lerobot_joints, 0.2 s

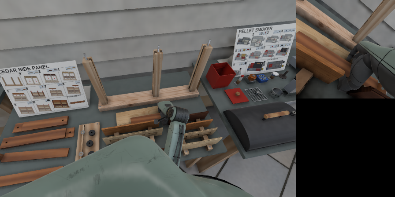R joints -49 2 112 18 -80 -22, 333 417 688, -6 4 -100, 28 96 2, 33, tips 21 19 133, 22 90 132, 8 52 83, -13 50 73. Torso joints 499. Base. Head 63 54. Camera 63 66 1470, 27 53 -81, 89 -45 0
{"j1.pos": -48.6, "j2.pos": 2.0, "j3.pos": 112.1, "j4.pos": 18.5, "j5.pos": -80.0, "j6.pos": -21.5, "grip.pos": 28, "thumb_x.pos": 21.1, "thumb_y.pos": 19.2, "thumb_z.pos": 132.6, "index_x.pos": 21.7, "index_y.pos": 89.9, "index_z.pos": 132.4, "middle_x.pos": 7.9, "middle_y.pos": 52.2, "middle_z.pos": 83.2, "ring_x.pos": -13.4, "ring_y.pos": 49.9, "ring_z.pos": 72.6, "t1.pos": 498.6, "forward.pos": 0.0, "left.pos": 0.0, "turn_left.pos": 0.0, "pan.pos": 63.0, "tilt.pos": 53.8}

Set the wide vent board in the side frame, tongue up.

{"j1.pos": -48.7, "j2.pos": 2.5, "j3.pos": 113.5, "j4.pos": 18.3, "j5.pos": -81.8, "j6.pos": -20.9, "grip.pos": 29, "thumb_x.pos": 21.1, "thumb_y.pos": 20.2, "thumb_z.pos": 131.6, "index_x.pos": 21.2, "index_y.pos": 91.5, "index_z.pos": 133.1, "middle_x.pos": 7.9, "middle_y.pos": 52.2, "middle_z.pos": 89.2, "ring_x.pos": -13.4, "ring_y.pos": 48.9, "ring_z.pos": 78.6, "t1.pos": 498.7, "forward.pos": 0.0, "left.pos": 0.0, "turn_left.pos": 0.0, "pan.pos": 62.9, "tilt.pos": 53.8}
